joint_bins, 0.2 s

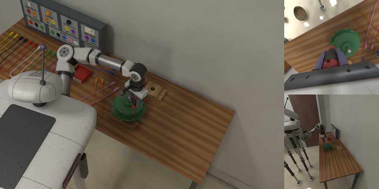R joints -22 113 71 115 61 97 -76, 535 -265 217, 0 0 -100, 38 93 0, 33. Torso joints 552. Base. Camera -461 -525 1569, 61 14 -78, 32 -94 8

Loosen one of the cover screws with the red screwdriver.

129 125 127 127 130 131 42 0 128 128 128 128
